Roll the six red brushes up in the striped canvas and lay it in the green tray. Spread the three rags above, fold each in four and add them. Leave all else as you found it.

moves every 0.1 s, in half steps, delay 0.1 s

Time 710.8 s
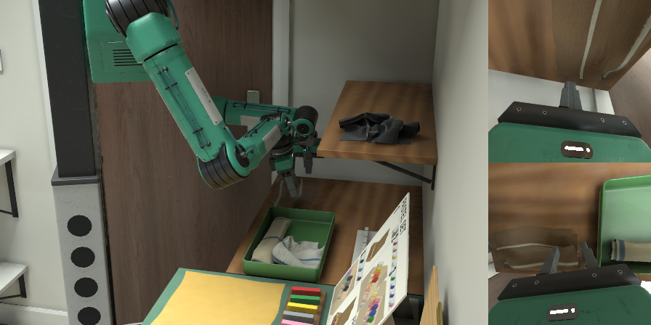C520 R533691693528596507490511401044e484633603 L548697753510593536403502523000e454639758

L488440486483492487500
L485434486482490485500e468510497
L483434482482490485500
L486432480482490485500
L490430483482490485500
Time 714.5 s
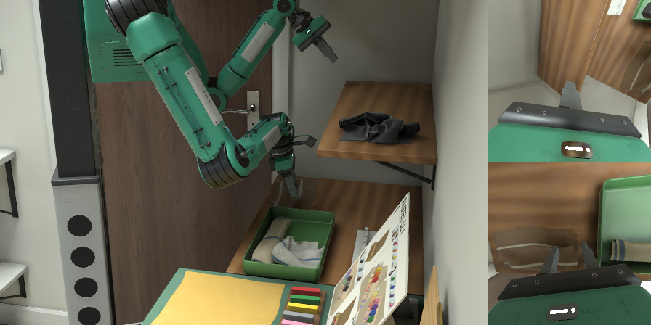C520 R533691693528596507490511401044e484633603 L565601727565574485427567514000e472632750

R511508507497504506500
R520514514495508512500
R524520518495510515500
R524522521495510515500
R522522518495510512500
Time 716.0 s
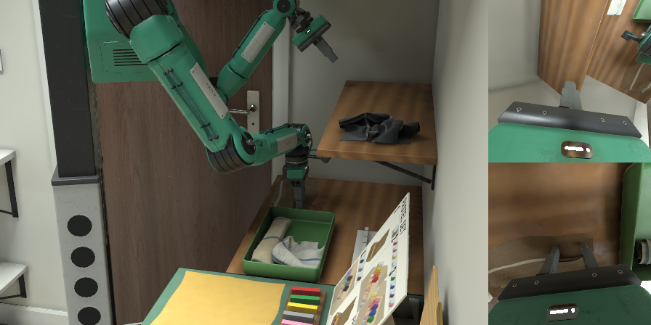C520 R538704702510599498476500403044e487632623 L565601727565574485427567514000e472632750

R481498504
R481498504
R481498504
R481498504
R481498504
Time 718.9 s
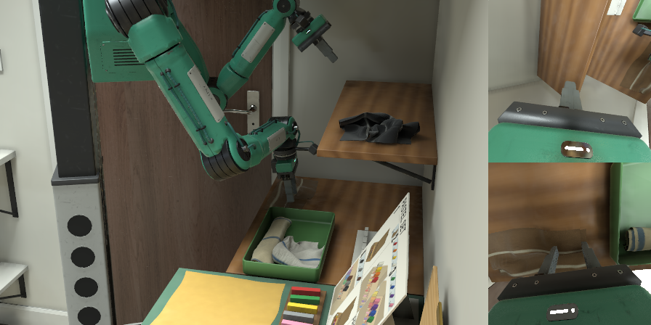C520 R532698699518598500480504402048e484634614 L565601727565574485427567514000e472632750

R502492487502494492500
R500496493
hold
hold
hold
hold
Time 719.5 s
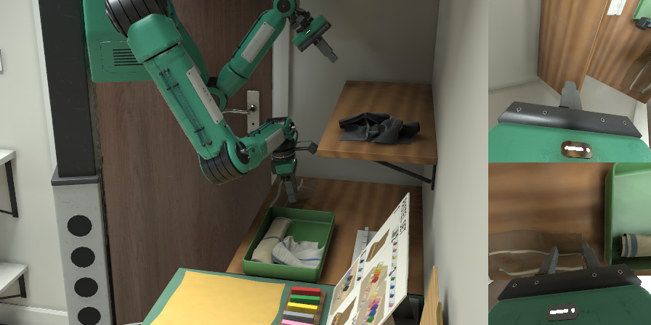C520 R533697697521598502483505402048e484634611 L565601727565574485427567514000e472632750

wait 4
R500504500500502500500
R503512501497506499500
R504520502496508500500
R505524504497510502500
R505522504498508501500
R501518502
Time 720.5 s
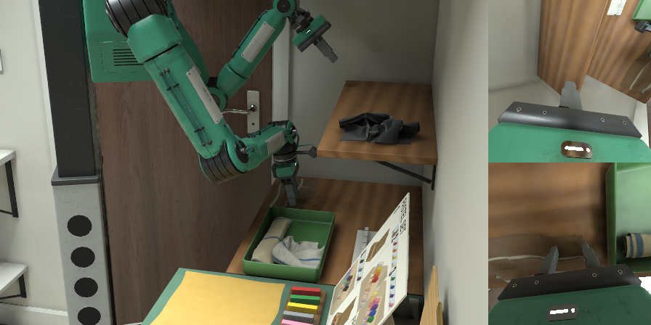C520 R534702698520598498477503403048e483634616 L565602727565574485427567514000e472632750

R498514501
R499514498
R499512498
R497508499
Re507498500
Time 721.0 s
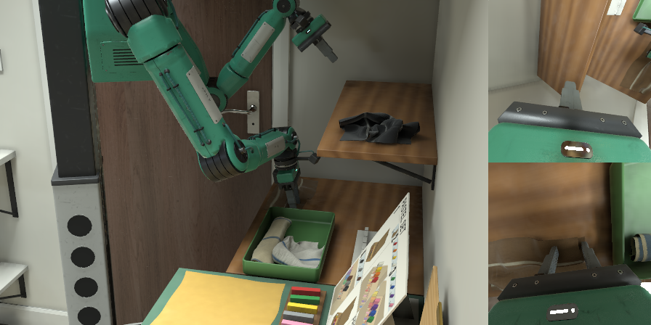C520 R534706698520598498476503403048e483635617 L565601727565574485427567514000e472632750

hold
hold
hold
hold
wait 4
R499502498500500500497
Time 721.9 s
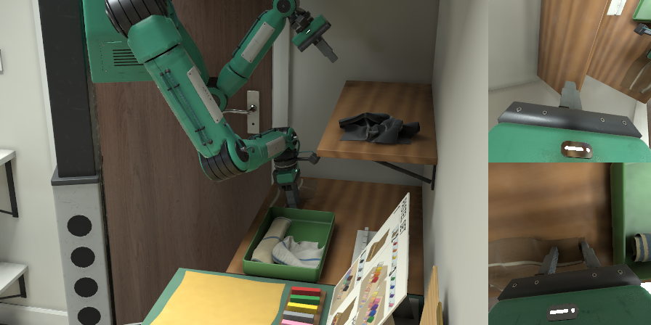C520 R534706698520598497476502403048e484635617 L565601727565574485427567514000e472632750

hold
R497502499502500499497
hold
R499502498500500500497
hold
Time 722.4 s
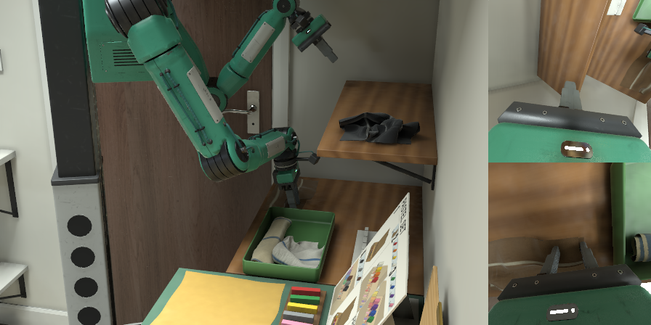C520 R534706698520598497476502403039e484635617 L565601727565574485427567514000e472632750

R499502498500500500497
hold
R497502499502500499497
hold
R499502498500502500497
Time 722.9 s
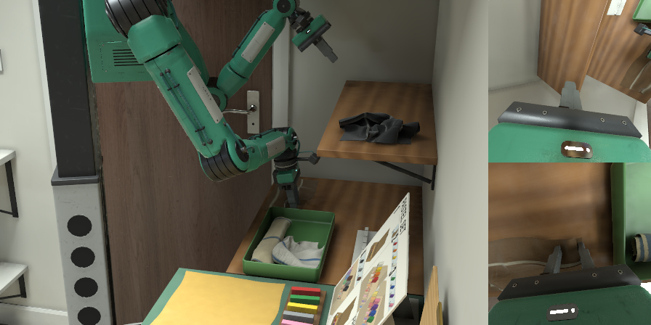C520 R534706698521598498476503403034e484635617 L565601727565574485427567514000e472632750

hold
R499502498500500500497
hold
R497502499500500500497
hold
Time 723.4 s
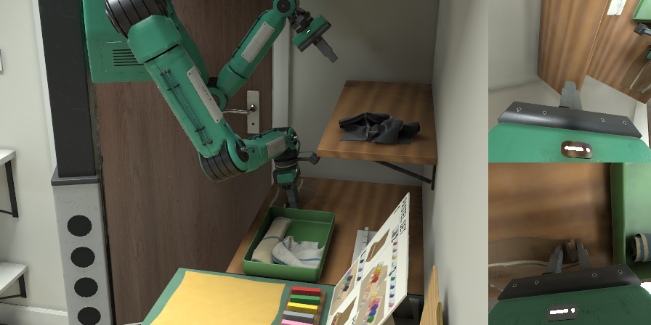C520 R534706698520598497476502403026e484635617 L565601727565574485427567514000e472632750

R499502498501500497497
hold
R499502498500500500497
hold
R499502498500500500497
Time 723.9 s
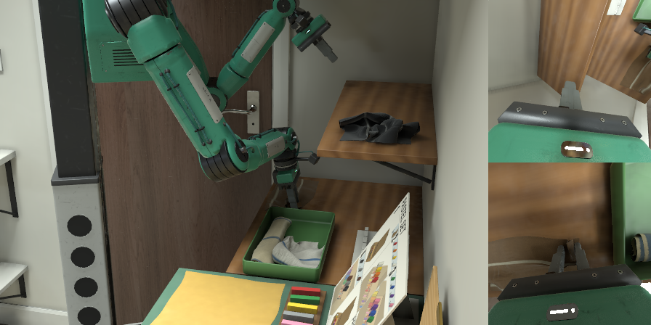C520 R534706698521598497476503403021e484635617 L565601727565574485427567514000e472632750

hold
R496502498500500500497
hold
R498502497500500500497
hold
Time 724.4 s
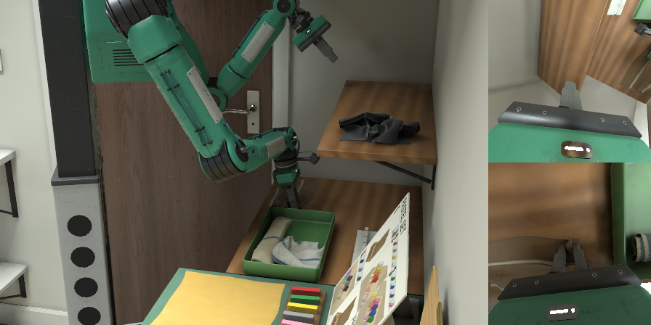C520 R534706698521598498476503403014e483635617 L565601727565574485427567514000e472632750

R498502497500500500497
hold
R497502499500500500497
hold
R499502498500500500497
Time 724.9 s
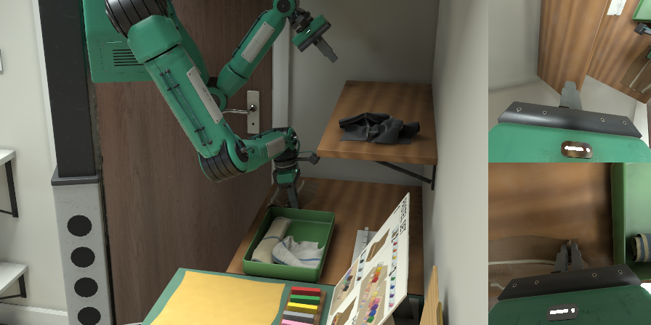C520 R534706698521598498476503403008e483635617 L565601727565574485427567514000e472632750

R498502497
hold
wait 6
R497496499499500498497
R498490501
R499482505500500500500
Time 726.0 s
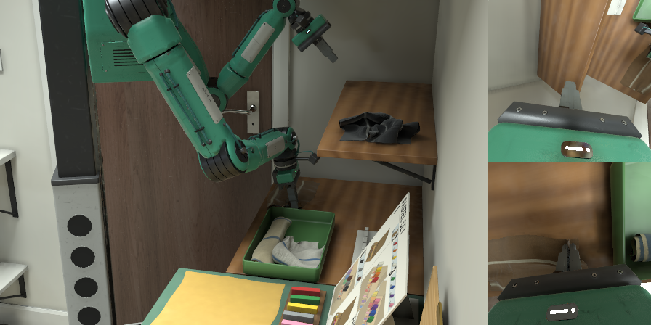C520 R534705698521598498476503403002e483635617 L565602727565574485427567514000e472632750

R500474509501500502504
R500472512
R500474512502500499500
R499474514
R500476516
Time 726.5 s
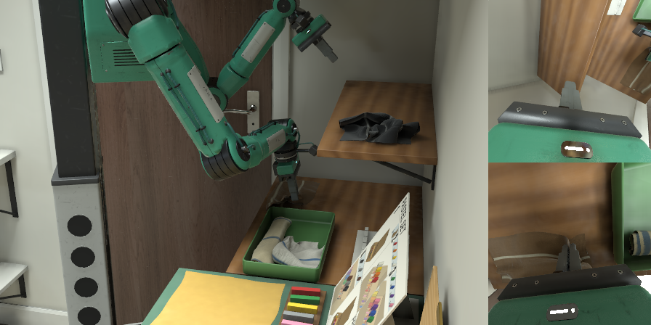C520 R534699701521598499476504403002e484634618 L565601727565574485427567514000e472632750

R500476516
R500478516502500499500
R501480513
R500486509
hold
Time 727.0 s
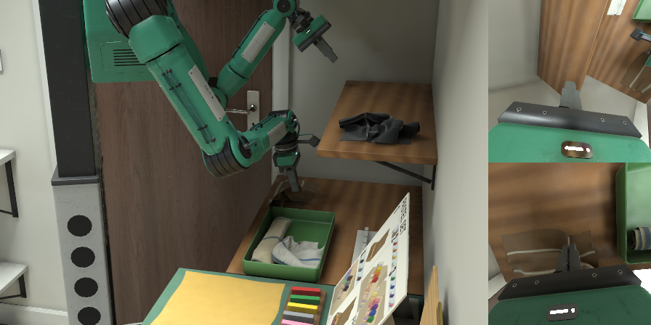C520 R535694705521598500476505403002e486633620 L565601727565574485427567514000e472632750

hold
R499498498
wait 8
R500496507502500499500
R500492516
R500488528504498500500e512492516
R501488534506496499500
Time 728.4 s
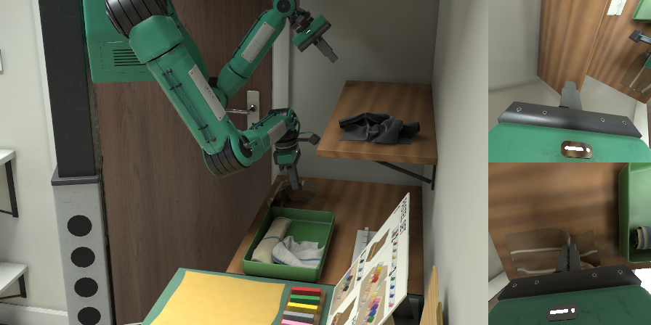C520 R535693708522598501476506403002e486633623 L565601727565574485427567514000e472632750

R502488536506494499500
R500490537506494499500
R503490537506496499500
R503490537506496499500
R506494535506496499500
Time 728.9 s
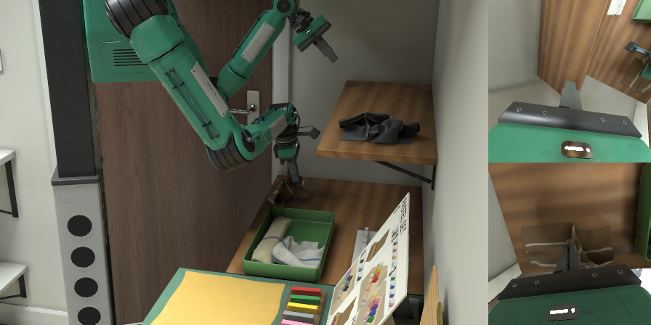C520 R536690718522597507481511403002e488631629 L565601727565574485427567514000e472632750

R507496537508496498500
R507500537506496499500
R507500537506496499500
R506502535506498499500
R508502534506498499500
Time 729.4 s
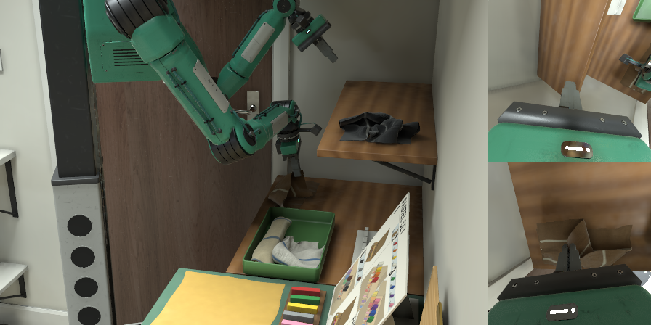C520 R539690728523597513484517403002e488630636 L565602727565574485427567514000e472632750

R509504536506496499500
R512506532506496499500
R513508532505496497500
R513510532e512482532
R512512530504498500500
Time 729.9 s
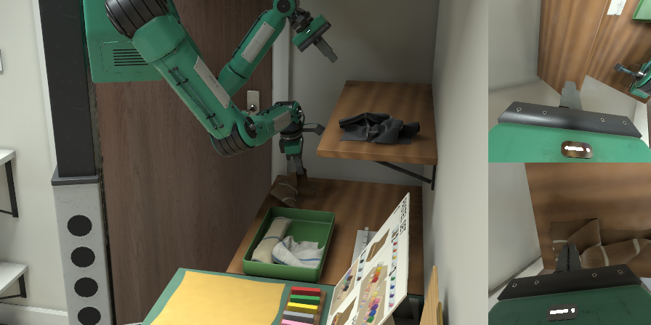C520 R542693737523596518487522403002e490627645 L565602727565574485427567514000e472632750

R516512528504498500500
R515514526504498500500
R515514526504496500500e513476534
R514510520504498500500e518474527
R511506515503498498500e516478521
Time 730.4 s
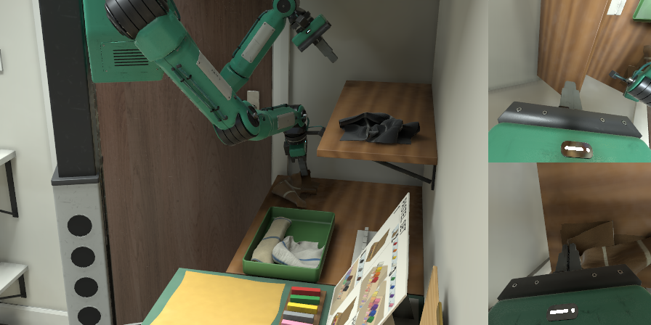C520 R546697745523595522490525404002e492621653 L565601727565574485427567514000e472632750

hold
R500500500
hold
hold
hold
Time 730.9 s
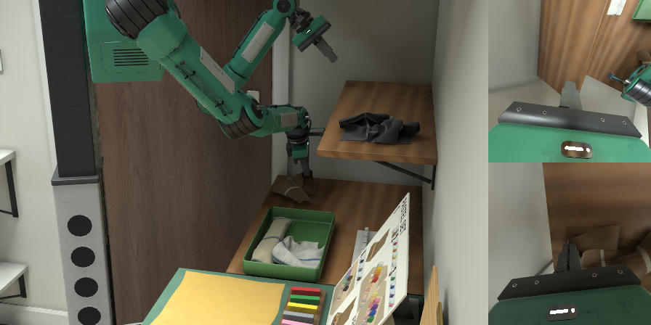C520 R547698746523595523490526404002e493620654 L565602727565574485427567514000e472632750

hold
hold
R498496497
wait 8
R500508496
R503518494e507490508
R505522493e510486510
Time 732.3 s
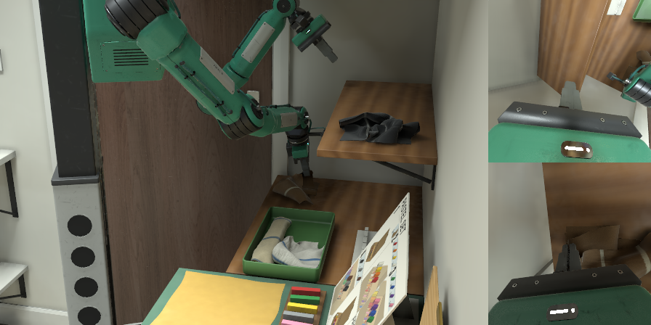C520 R548699746523595523490526404002e494620654 L565601727565574485427567514000e472632750

R508518493e510486510
R503512494
hold
hold
R499496498
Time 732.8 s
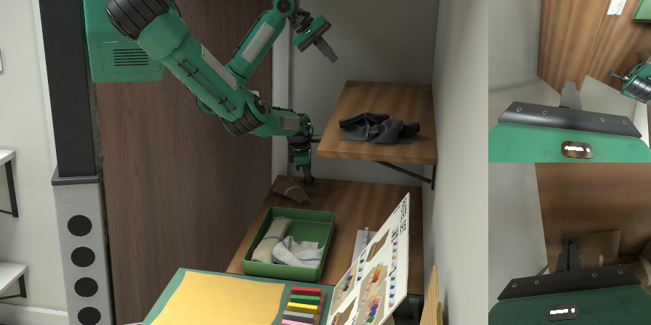C520 R549703745523595523490526404002e495619655 L565602727565574485427567514000e472632750

R499496498500500500523
hold
hold
hold
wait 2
R496488498
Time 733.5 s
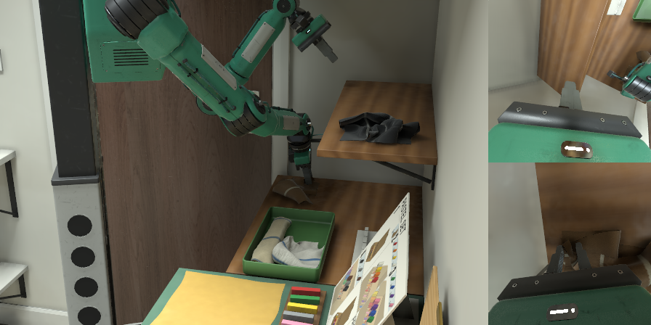C520 R549703745523595523490526404025e495618655 L565602727565574485427567514000e472632750

R495476496
R495464491498500501500
R495456487
R494454478497498499500
R493460467495494499500
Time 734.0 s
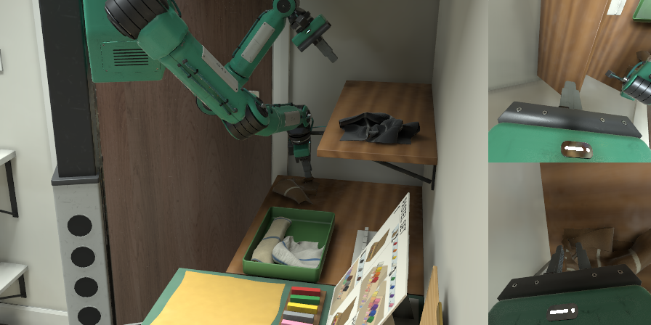C520 R548694743523595522491524403025e497620648 L565602727565574485427567514000e472632750

R492468458494492497500
R493470456494492497500
R494474453494492497500e518500455
R495478455494490497500
R496482452494490497500
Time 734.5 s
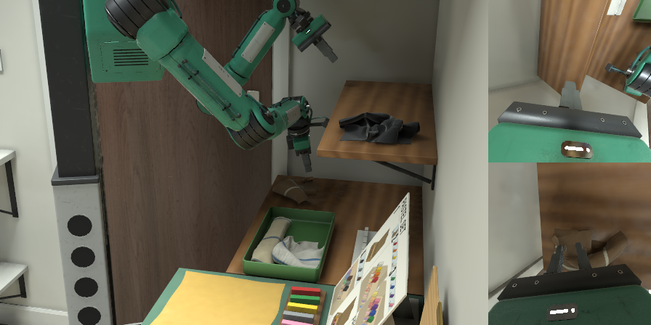C520 R547687731524595518499519402025e501621635 L565601727565574485427567514000e472632750

R495486450493490495500
R496492449493490495500
R496496449493490495500
R497498446493490495500
R496498449494490494500
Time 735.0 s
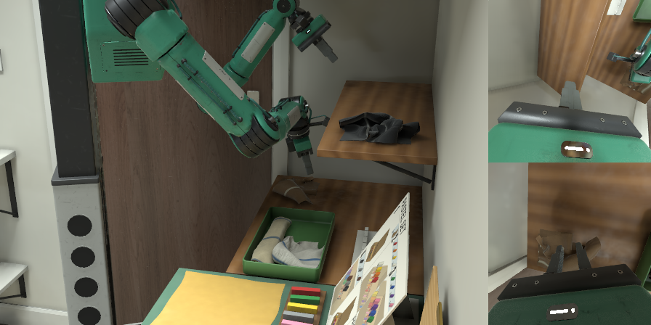C520 R546685718527595514509512401025e502622623 L565602727565574485427567514000e472632750

R497498458494490494500e509494463
R497498470495494496500
R498498485
hold
hold
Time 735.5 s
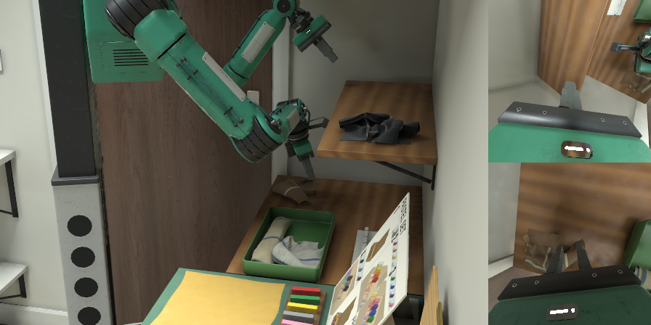C520 R546685712529595513514509401025e503621616 L565602727565574485427567514000e472632750

hold
hold
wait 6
R493504504498504501522
R487510510498508504500
R479518516496516505500
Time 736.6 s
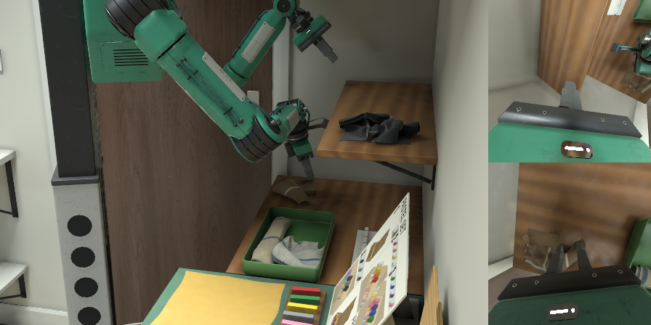C520 R545686713528595511511508401025e502622618 L565601727565574485427567514000e472632750

R472522520495520507500
R471524521493522508500
R473524522493522508500
R478526517494518506500
R483526510496514505500
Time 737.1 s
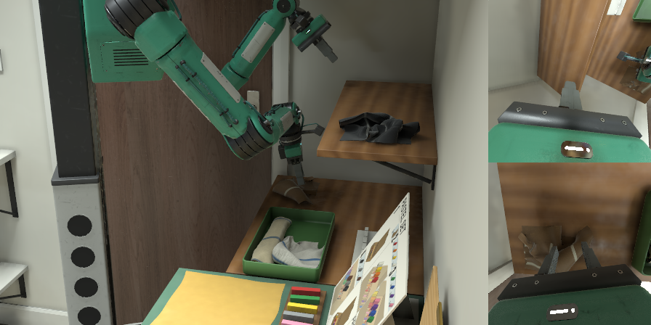C520 R539693718523597501492502400047e497625630 L565601727565574485427567514000e472632750

R490522506498510504500
R495520503498506501500
R496520500500504500500
R496520500500504500500
R496520500498504501500
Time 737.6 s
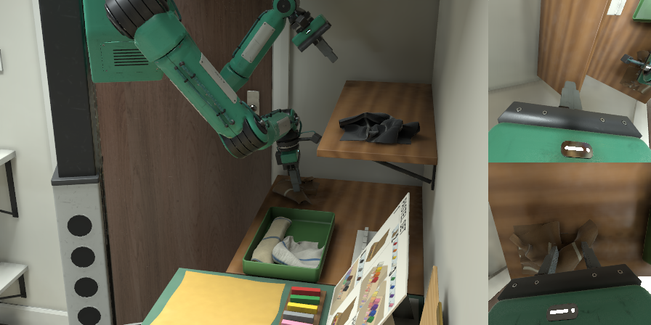C520 R537699719521598498485501401047e495626635 L565601727565574485427567514000e472632750

R496518500499504503500
R496516500
R496510500500502500500
R496504498
hold
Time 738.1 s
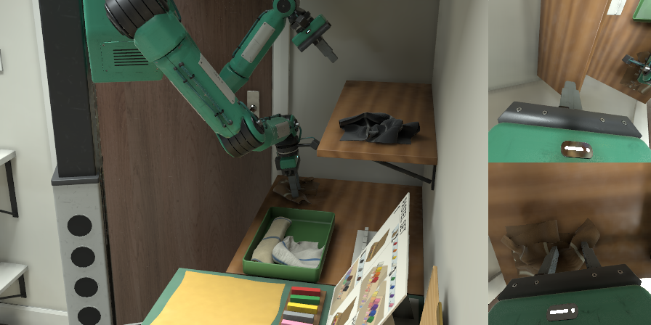C520 R537703720520598496483500401047e493626637 L565602727565574485427567514000e472632750

hold
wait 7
R497502499502500499500
R497506499504500500500
R496506498504500500500
R496506498504500500500
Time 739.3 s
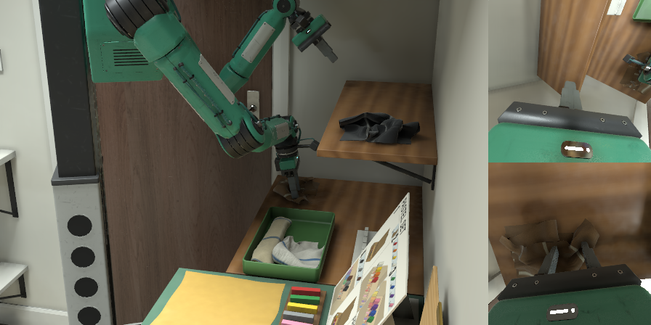C520 R537704719520598498483502401047e493627636 L565602727565574485427567514000e472632750

R497504499503500498500e504498495
R497500499
hold
hold
hold
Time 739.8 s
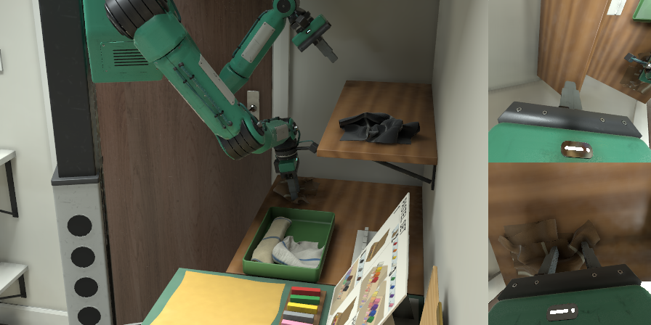C520 R536705719521598500483503402047e493627635 L565601727565574485427567514000e472632750

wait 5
R499498498500500500497
hold
R499498498500500500497
hold
R497498499500500500497
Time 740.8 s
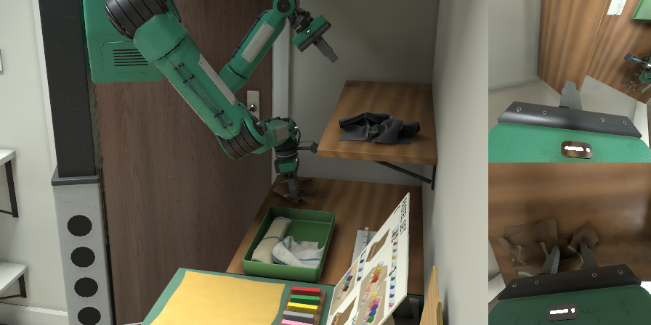C520 R536705719521598500483503402041e493627635 L565602727565574485427567514000e472632750

hold
R497498499500500500497
hold
R499498498500500500497
hold
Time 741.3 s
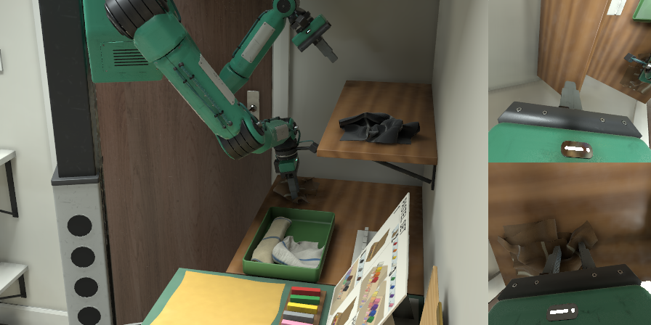C520 R536705719521598499483503402033e493627635 L565601727565574485427567514000e472632750

R499498498502500499497
hold
R499498498500500500497
hold
R497498499500500500497
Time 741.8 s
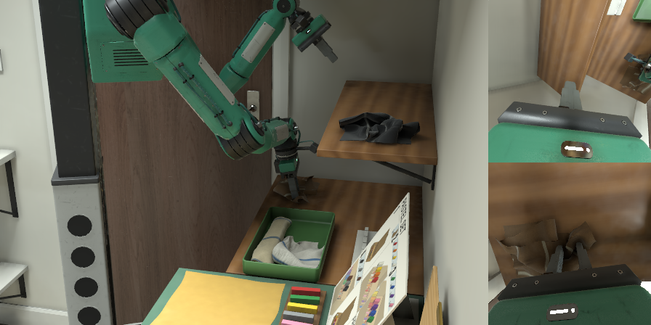C520 R536705719521598500483503402027e493627635 L565601727565574485427567514000e472632750

hold
R499498498500500500497
R499498498
R499498498500500500497
hold
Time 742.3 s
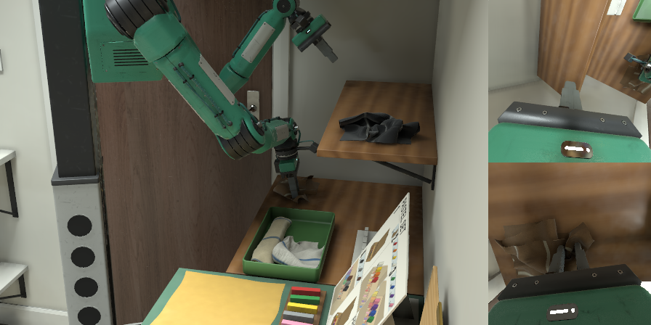C520 R536705719521598500483503402018e493627635 L565601727565574485427567514000e472632750

R499500498500500500497
hold
R497498499500500500497
hold
R497498499502500499497
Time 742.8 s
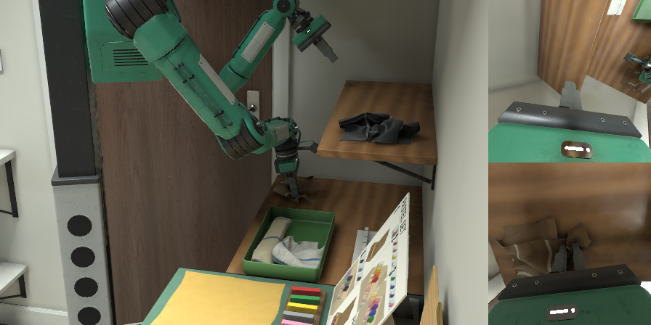C520 R536705719521598499483503401013e493627635 L565602727565574485427567514000e472632750

hold
R499498498500500500497
hold
R499498498500500500497
hold
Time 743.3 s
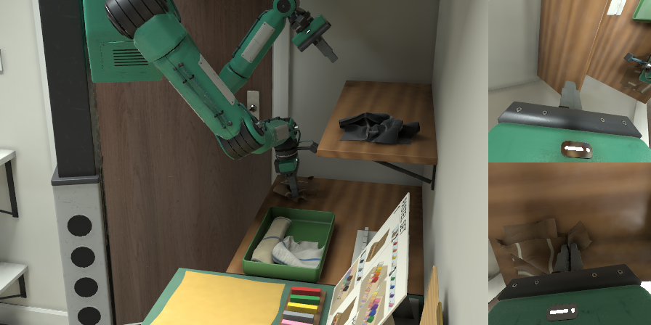C520 R536705719521598500483503401003e493627635 L565602727565574485427567514000e472632750

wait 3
R499500498500500500507
hold
hold
R497498499
R498496501500500500504
R498492501501498497500
R499484505501494497500
R496476509501492497500
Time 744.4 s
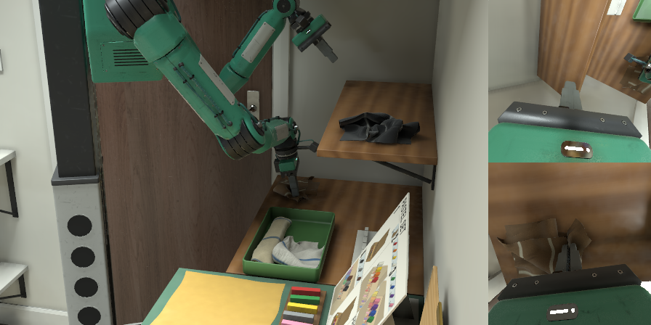C520 R536704720522598500485504401004e494627635 L565602727565574485427567514000e472632750

R496472514502490496500
R495472515502488496500
R493474520502486496500
R491478524503482494500
R489482529505478493500
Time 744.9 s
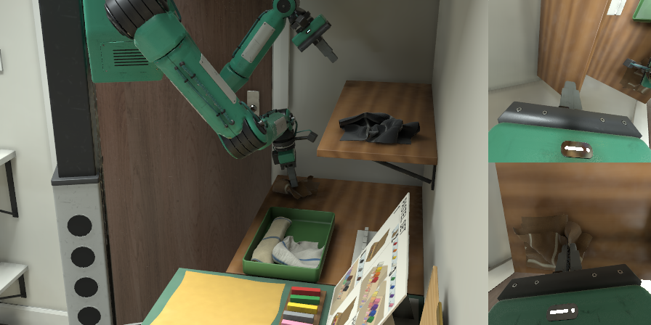C520 R535697725525597505497506400004e495626634 L565602727565574485427567514000e472632750

R489484529505476493500
R489484529506478494500
R489486529506478494500e510490506
R490488531506478494500
R490490531506478494500
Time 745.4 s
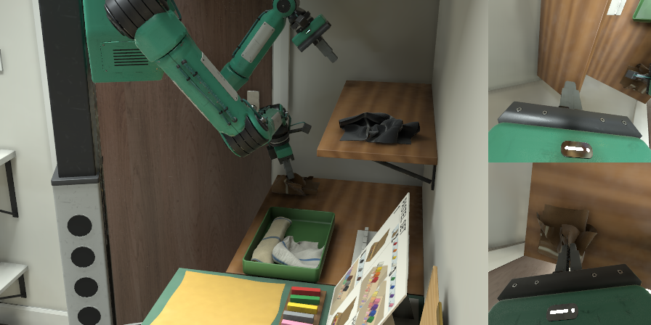C520 R533694733529595516518511402004e497624635 L565601727565574485427567514000e472632750

R487492530506480494500
R486494531505480493500
R486498531502478492500
R487500530502478492500
R487500530501480495500
